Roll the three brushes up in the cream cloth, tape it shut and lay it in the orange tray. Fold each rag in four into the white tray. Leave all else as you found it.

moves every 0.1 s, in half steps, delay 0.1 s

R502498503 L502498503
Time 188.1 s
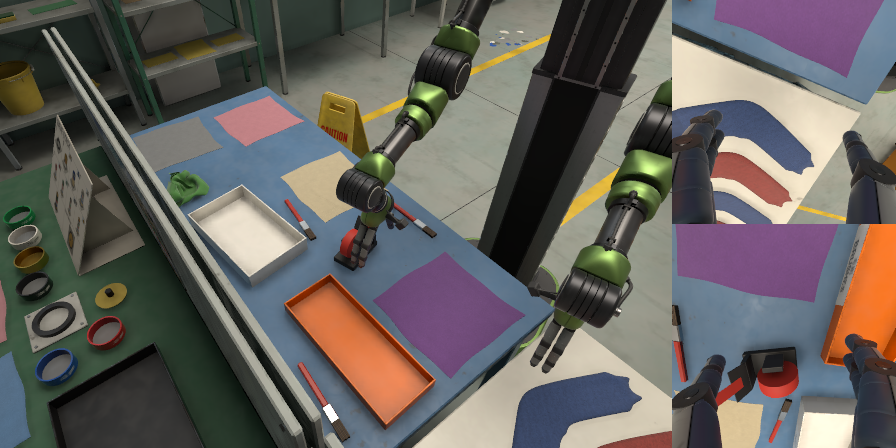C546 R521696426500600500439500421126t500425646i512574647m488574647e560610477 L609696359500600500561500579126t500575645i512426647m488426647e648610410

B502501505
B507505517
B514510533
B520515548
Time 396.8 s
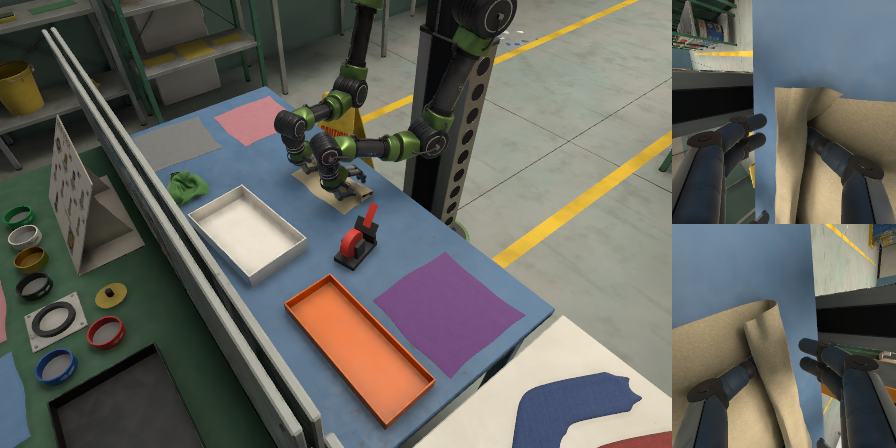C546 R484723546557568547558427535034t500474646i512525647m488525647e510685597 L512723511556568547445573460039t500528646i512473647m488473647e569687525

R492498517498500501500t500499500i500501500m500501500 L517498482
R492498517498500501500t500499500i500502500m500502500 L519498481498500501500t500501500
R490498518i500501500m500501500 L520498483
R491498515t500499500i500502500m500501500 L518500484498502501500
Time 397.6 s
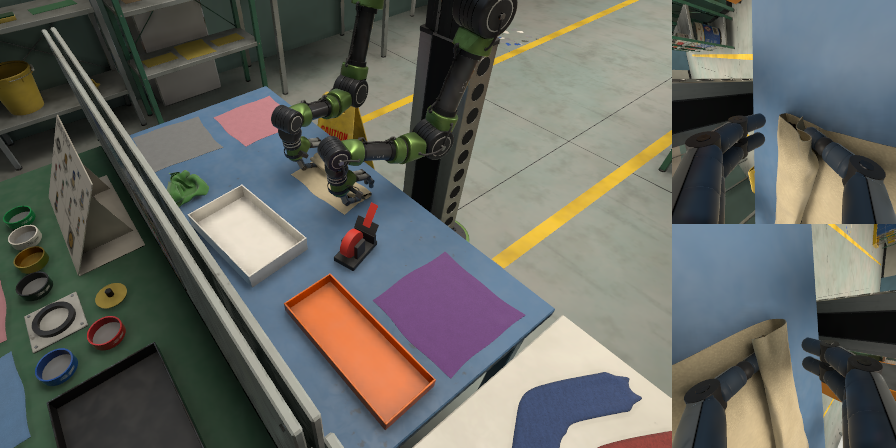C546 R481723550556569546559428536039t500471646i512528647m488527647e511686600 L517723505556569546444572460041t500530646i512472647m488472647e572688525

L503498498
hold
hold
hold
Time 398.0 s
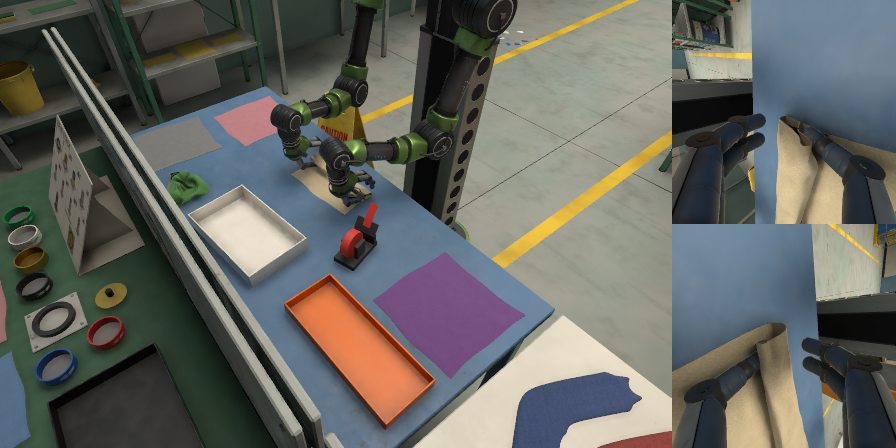C546 R480723551556569546559428536039t500471646i512528647m488528647e511687600 L518723504555570546443572459041t500530646i512472647m488472647e573688525

R500498504499500503500t500499500 L502498499498500501500
R496498509i500501500m500501500 L502498496497498502500
R489498516496502505500 L504498491493496504500
R483498525494502506500t500499500i500502500m500502500 L504496488491494508500t500501500i500498500m500498500
R479496530491506508500 L504496483488492510500
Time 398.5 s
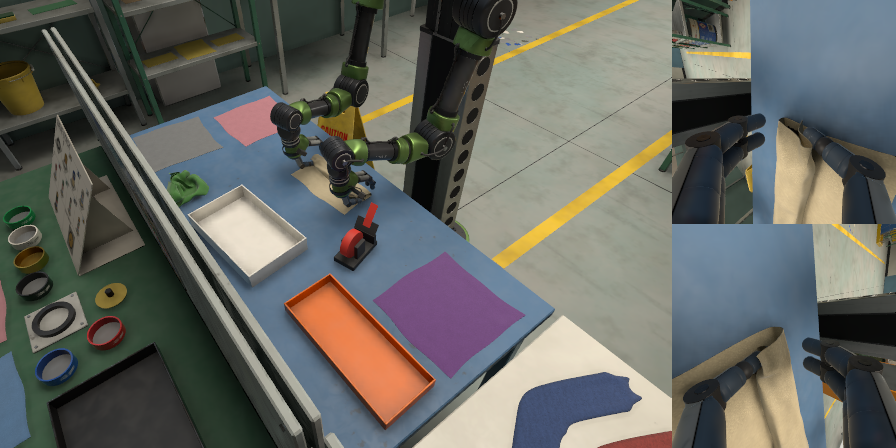C546 R479723552555570545560429537041t500471646i512528647m488528647e511687601 L518723503554571546443570458041t500530646i512472647m488472647e573688525

R477492531488508510500t500498500i500502500m500502500 L501492483487490513500t500503500i500497500m500497500
R477490527485512514500 L498490482485490514500
R478490521485516517500t500498500i500502500m500502500 L495486484482492513500t500503500i500497500m500497500
R480488513486520519500t500498500 L493486488482492513500m500498500
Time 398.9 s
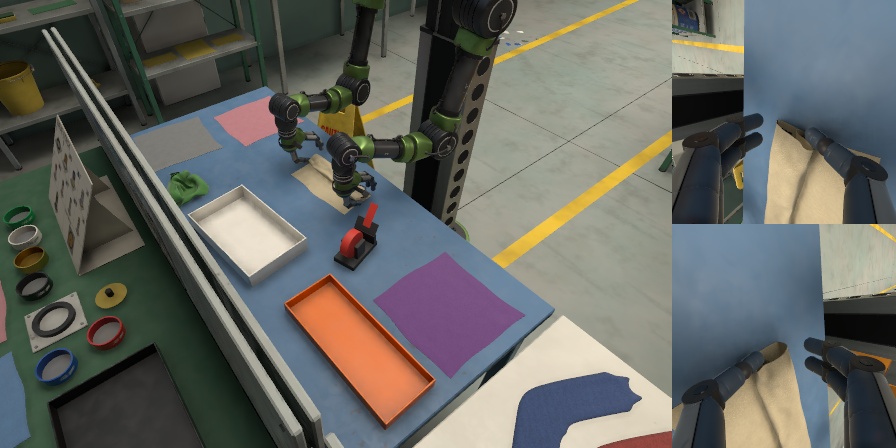C546 R475722557553576538566435538044t500469646i512530647m488530647e513688606 L518722500546578543441563450046t500532646i512469647m488469647e576689526

R484488505487524520500t500498500i500502500m500502500 L491484494484494512500t500502500i500498500m500498500
R486486497487526520500 L489480498488496510500
R489486490490526521500t500498500i500502500m500502500 L488478500489498509500t500502500i500498500m500498500
R489486486491528523500 L489478502491498508500
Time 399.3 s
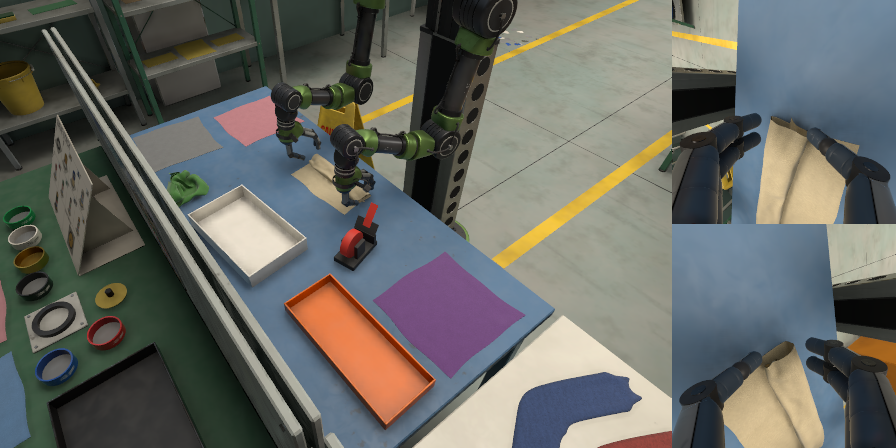C546 R472720557547585522579448533048t500467646i512532647m488532647e515689610 L516719498538585536439553441050t500534646i512467647m488467647e578689527

R491486482493530523500t500498500i500502500m500502500 L489478502491498508500t500502500i500497500m500497500
R492486479493530523500 L488478503493498507500m500498500
R493484478495530522500t500498500i500502500m500502500 L488478503493498507500t500502500m500497500
R493486478495530522500 L488478503493500507500t500502500m500498500
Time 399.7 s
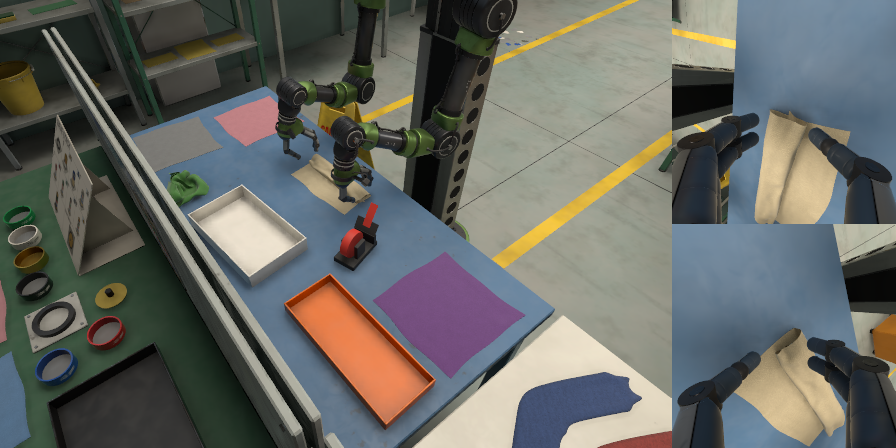C546 R469718554538592511590461520051t500465646i512533647m488534647e518690612 L514716498534588532437547438054t500536646i512465647m488465647e578689528

R493488478497530521500 L486480504493500507500t500502500i500498500m500498500
R495490477497532521500i500501500 L487482506494500506500
R496492474498532520500 L485484507496500505500t500502500
R497496473500532519500 L485486507498500504500m500499500
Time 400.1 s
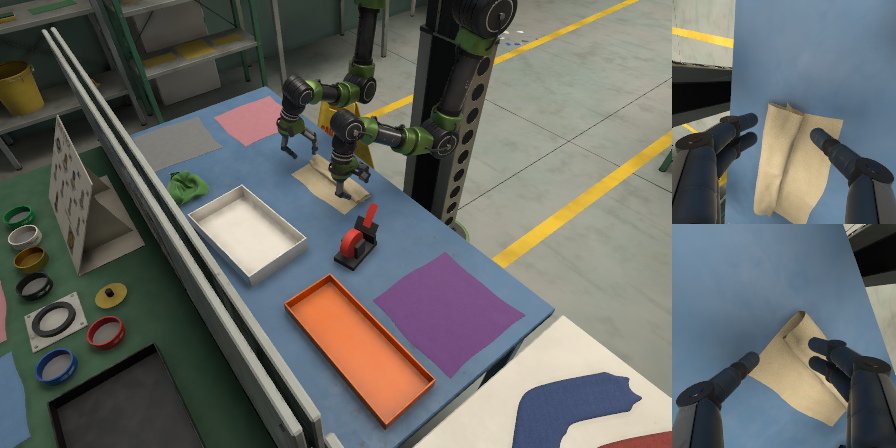C546 R468716550527596503596473504053t500464646i512535647m488535647e519690612 L511712499530591529436542436058t500538646i512463647m488463647e577689528

R499498472502532518500t500499500i500501500m500501500 L485488507498502504500i500499500
R500500474503534517500 L484490508m500499500
R502502473503534517500 L485490510498502504500t500501500i500498500m500498500
R503502472503534517500 L485492510
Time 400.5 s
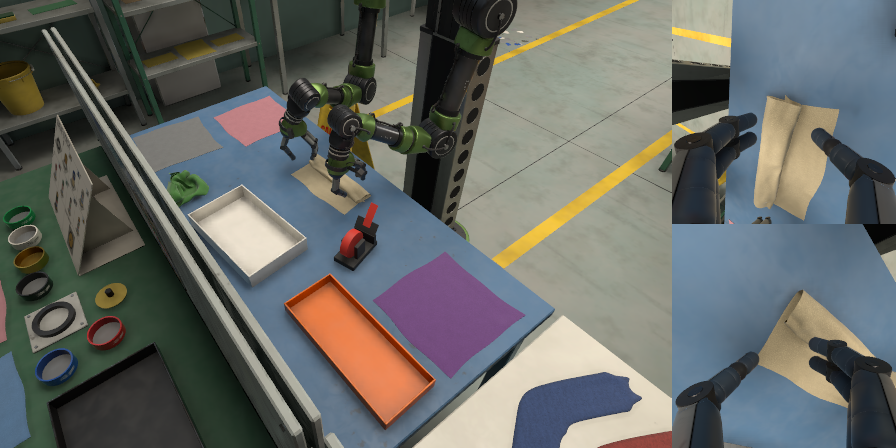C546 R467716545517599500597483484054t500464646i512535647m488535647e519690610 L508711500529592527434540436060t500539645i512463647m488463647e575689528

R503504472505534516500 L485492510498502501500t500502500
R502502470504534514500 L485492510498502501500t500501500
R501504471504534514500 L484492508t500501500i500499500m500499500
R502504473504532514500 L484492508499502503500
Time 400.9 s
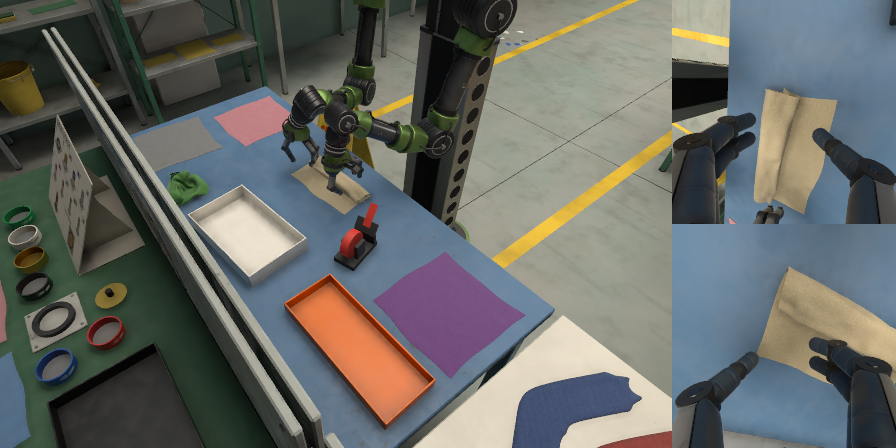C546 R467717540508600499593492464055t500463646i512535647m488535647e518689606 L505709501528592526433538436062t500540645i512461647m488461647e573689527

R502502477503528512500 L486494509
R504502483502522511500 L491494508
R502500489502514506500
hold
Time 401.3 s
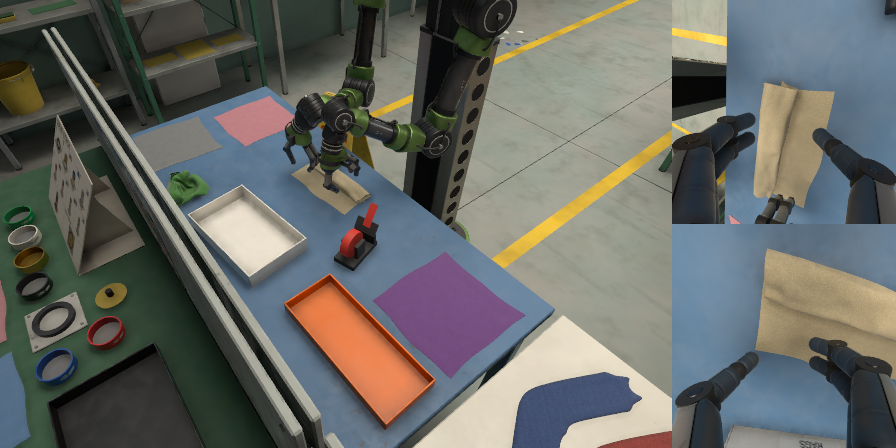C546 R467718536501600500587499451055t500463646i512535647m488535647e518688601 L503709502528593526432538437063t500540645i512461647m488461647e572688527

hold
hold
R500502500498502501500
R499506498498506501500t500501500
R498514497498512501500
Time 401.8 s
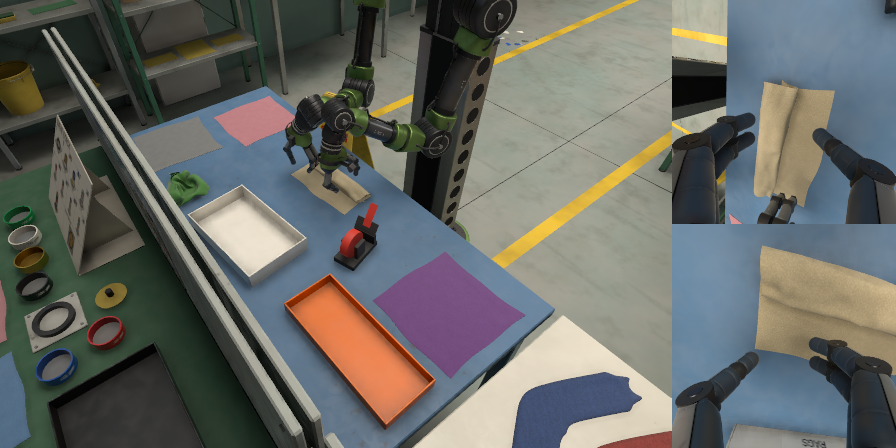C546 R467718535500600501585500448055t500463646i512535647m488535647e517688600 L503708502528593526432538437063t500540645i512461647m488461647e572688527

R498520494500518500500i500499500m500499500
R497528492500520500500t500504499i500497499m500497499
R497532492500520500500t500501500i500499500m500499500
R497532495498518501500
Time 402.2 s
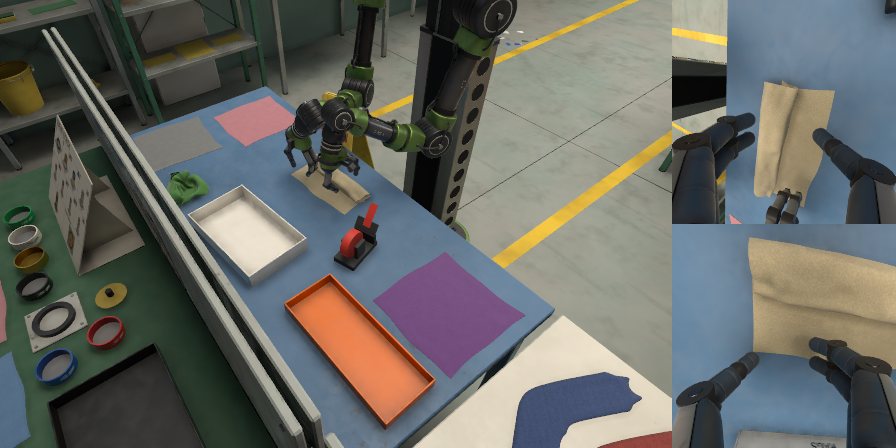C546 R467721534500600500581500441053t500465646i512535646m488535647e517687599 L503708502528593526432538437063t500540645i512461647m488461647e572688527

R498530497498514501500
R499524498498510501500
R501516497500506500500
R502508499
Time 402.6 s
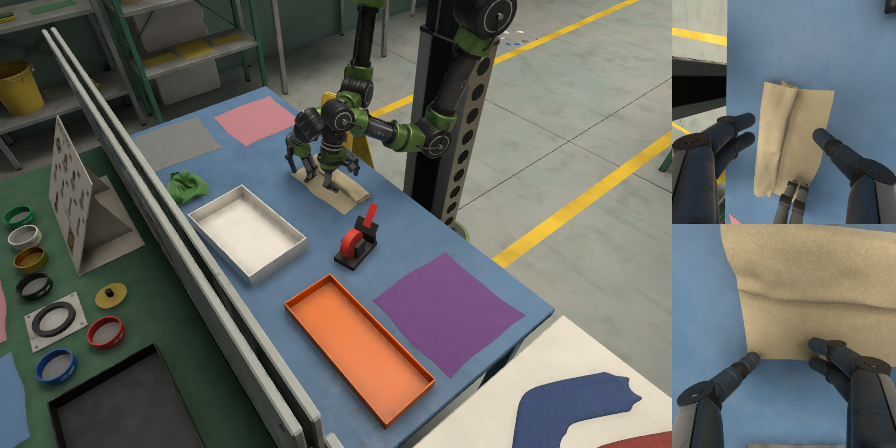C546 R466726533500600500575500434052t500465646i512534647m488534647e516687598 L503708502528593526432538437063t500540645i512461647m488461647e572688527

hold
R501500502
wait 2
R501500502
R501502502
R501504502
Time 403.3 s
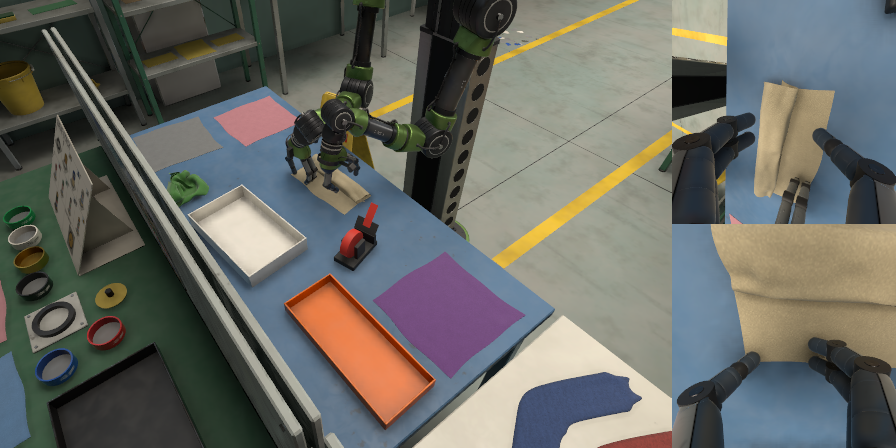C546 R466728533500600500574500433052t500465646i512534647m488534647e516687598 L503708502528593526432538437063t500540645i512461647m488461647e572688527

R501506502
R501508502
R501506502
Rt500504499i500497500m500497500
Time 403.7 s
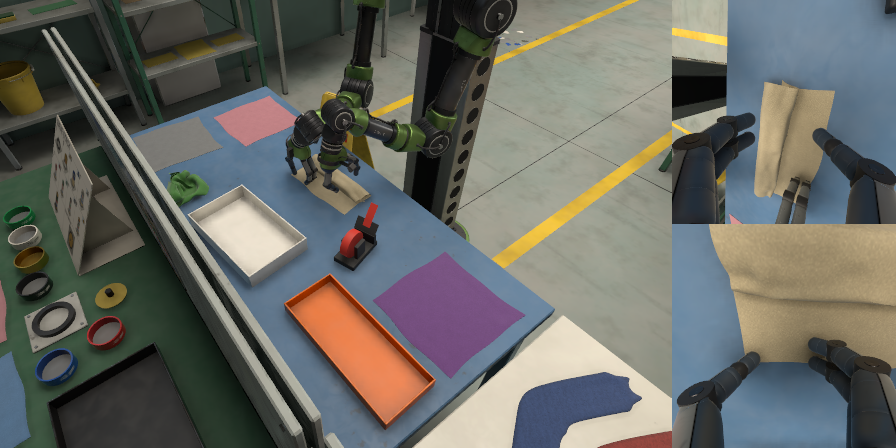C546 R466728533500600500574500433052t500465646i512534647m488534646e516687598 L503708502528593526432538437063t500540645i512461647m488461647e572688527

R503504501t500513498i500491499m500491499
R506504501t500521495i500485497m500485497
Rt500522493i500483496m500483496
R507504503t500516495i500485497m500485497
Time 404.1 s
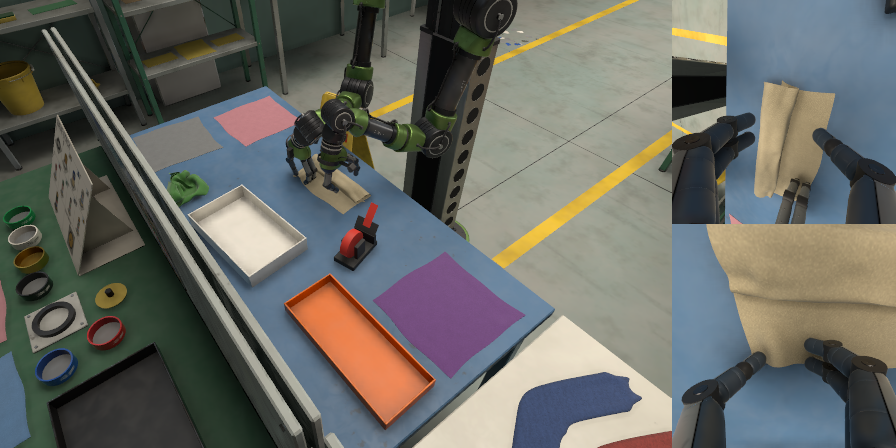C546 R466728533500600500574500433035t500476644i512527645m488527645e516687598 L503708502528593526432538437063t500540645i512461647m488461647e571688527

R506502501t500505500i500492500m500493500 L501498502
R506502501t500499502i500498501m500498501
R506500501t500491504i500505502m500505502
R506502501t500488504i500509503m500509503
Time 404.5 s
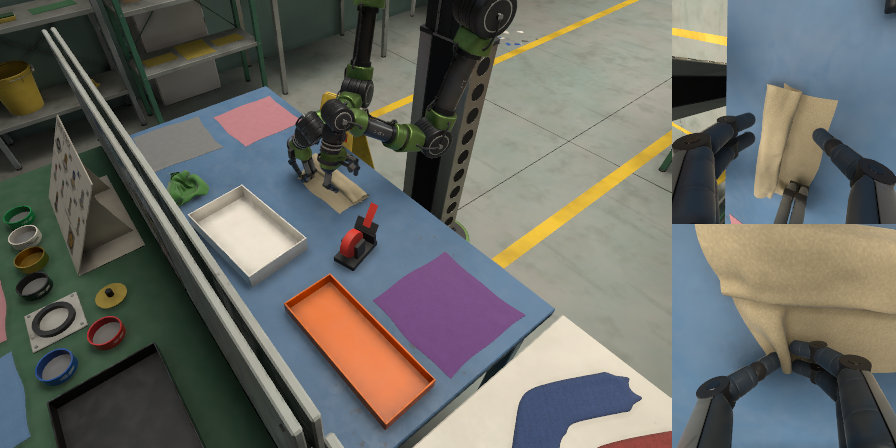C546 R467729533500600500574500433009t500489641i512514643m488514643e516687598 L503708502528593526432538437063t500540645i512461647m488461647e571688527

R507502500t500487504i500510503m500510503
Rm500507503
R507506500t500493503i500506503m500506503
Rt500501501i500500501m500500501
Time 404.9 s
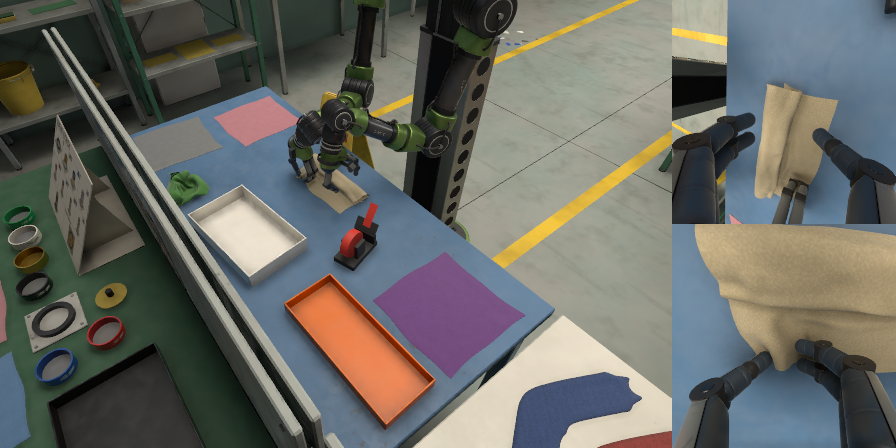C546 R468728533499600500574500433026t500478644i512521645m488521645e517687598 L503708502528593526432538437063t500540645i512461647m488461647e571688527

R506506501t500510497i500492498m500493498
R506506501t500519493i500486496m500486496
R507504500t500520492i500484495m500485495
Rt500514494i500488496m500488496
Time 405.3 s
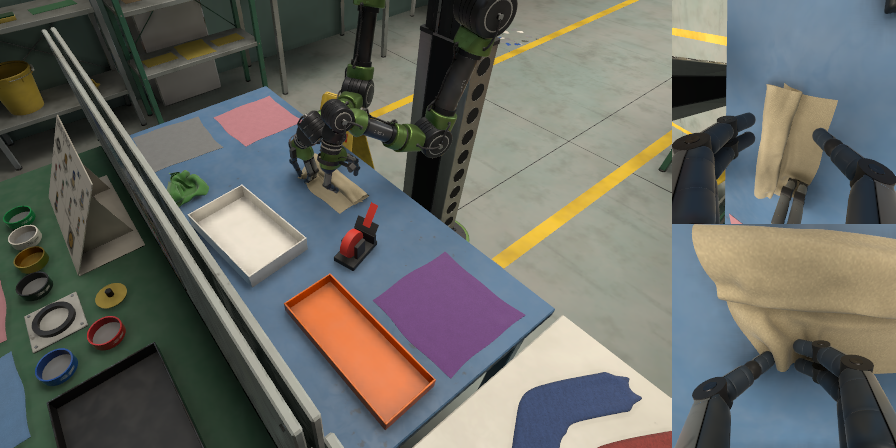C546 R468729532500600500574500433013t500485642i512516644m488516644e517687598 L503708502528593526432538437063t500540645i512461647m488461647e571688527

R506500501t500508498i500492498m500492498 L501498502
R506502501t500505499i500494499m500494499
R506504501
R504506500t500507498i500493498m500493498
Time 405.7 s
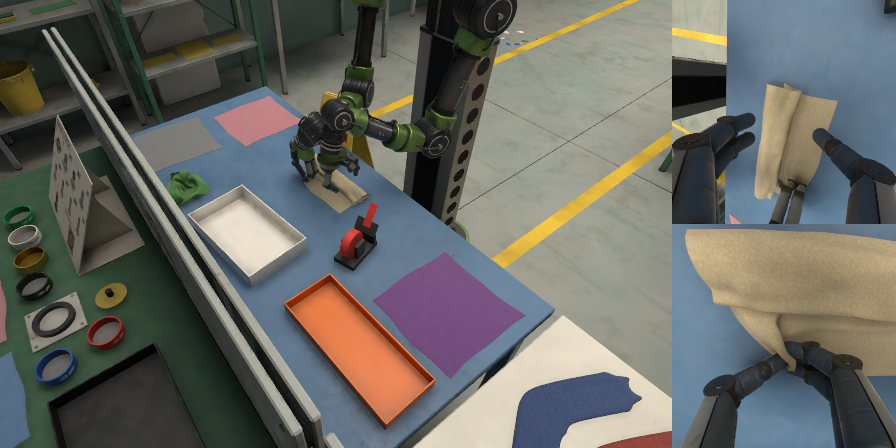C546 R469729532500600500574500433000t500496639i512507643m488508643e517687598 L503708502528593526432538437063t500540645i512461647m488461647e571688527

R506506501i500493498m500493498
R507506500t500508497i500492498m500492498
Ri500492497
R507506500t500509496i500491497m500491497
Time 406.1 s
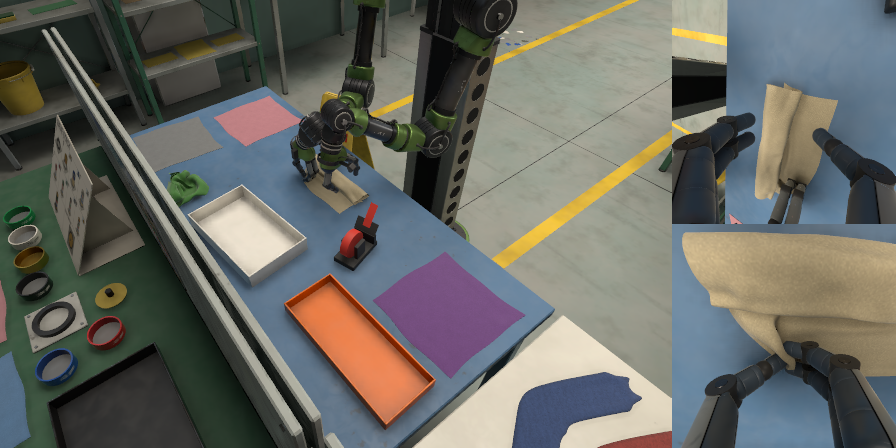C546 R470729532499600500574500433000t500496640i512506643m488507643e517687598 L503708502528593526432538437063t500540645i512461647m488461647e571688527

Rt500510496
R507504500
hold
R507506503i500491496m500491496
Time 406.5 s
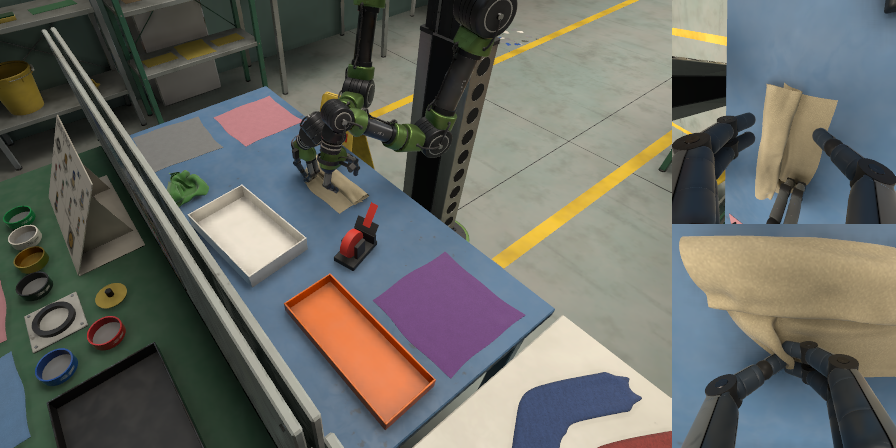C546 R470729532499600500574500433000t500495641i512506644m488506644e517687598 L503708502528593526432538437063t500540645i512461647m488461647e571688527

hold
R504504502
hold
Ri500490496
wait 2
Rt500511495
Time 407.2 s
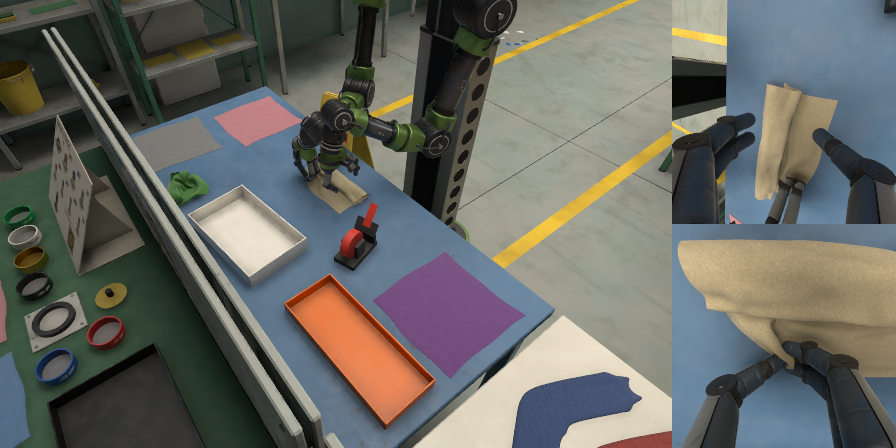C546 R471729532500600500574500433000t500495641i512506644m488506644e518687599 L503708502528593526432538437063t500540645i512461647m488461647e571688527

Rm500490496
R504502502
R504500502497500499500
R505496504494498499500
R506488506490498499500
R507482507486496497500
R508476509483496496500i500489495
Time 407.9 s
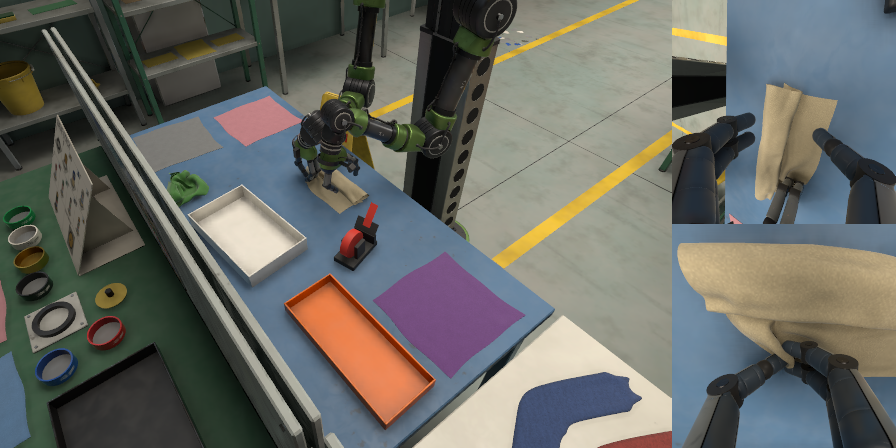C546 R471728532500600497574498433000t500496641i512506644m488506644e518688600 L503708502528593526432538437063t500540645i512461647m488461647e571688527

R507476512479496497500
R510476512477496498500
R511478514476496496500m500490495
R513478513475494497500
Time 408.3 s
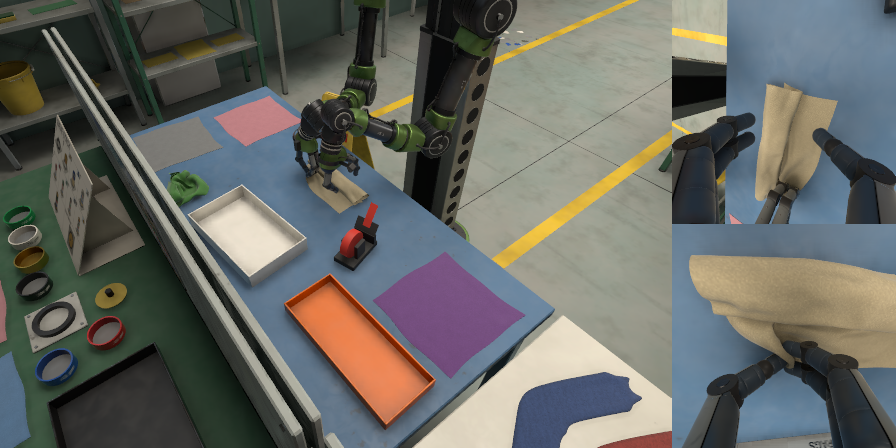C546 R472725533502599488576490435000t500496641i512506644m488506644e520689606 L503708502528593526432538437063t500540645i512461647m488461647e571688527

R512480516475494497500t500511494
R514482515473494498500
R515486516473494498500
R515488516471494499500
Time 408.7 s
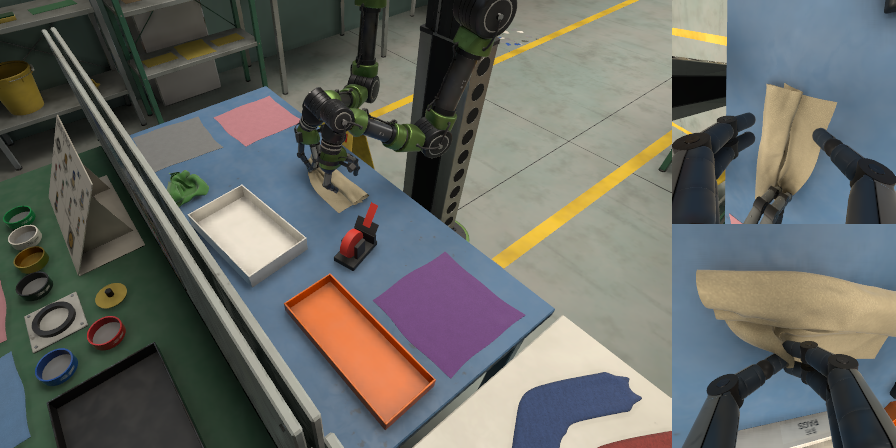C546 R474721535505596473577480440000t500496641i512506644m488506644e523691614 L503708502528593526432538437063t500540645i512461647m488461647e571688527

R515490516471494499500
R515492516471492499500
R515494516471492499500m500490496
R516494518471492499500
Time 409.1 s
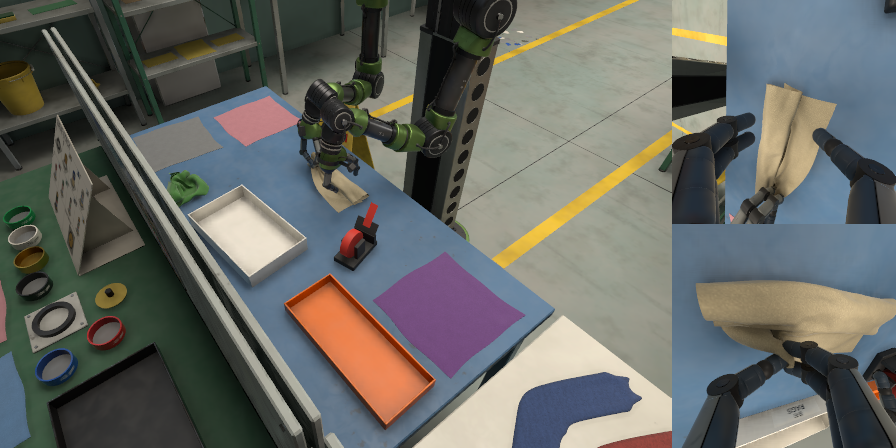C546 R477719537507590458579470447000t500496641i512506644m488506644e528691624 L503708502528593526432538437063t500540645i512461647m488461647e571688527

R515496516474492500500
R514496515477494501500
R511498510482494502500
R509498506487496501500
